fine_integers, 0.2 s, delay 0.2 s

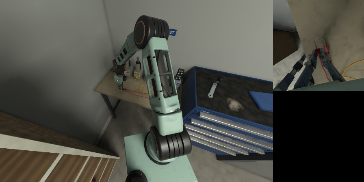R 544 154 62, 5 7 -100, 85 -52 0, 14. Camera -7 121 714, 60 -12 -79, -20 -98 0
54379,15420,6176,-27037,-15111,-1196,1408

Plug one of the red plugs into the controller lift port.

52498,6804,8749,-30045,-8149,-1295,0
